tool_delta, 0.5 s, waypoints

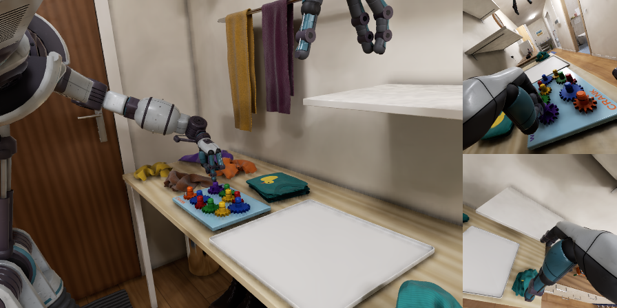R 181 -6 606, 0 100 0, 92 0 38, 119, tips 21 -14 152, 30 130 154, 6 130 155. L -103 440 1282, 11 94 -33, -55 34 76, 0, tips 30 -54 100, 26 -60 154, 9 -54 93. Camera 518, -2 26 96, 100 8 0

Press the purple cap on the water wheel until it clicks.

R501502499t500500500i500500500 L501497497499500500500t500500500i499501500m500500500
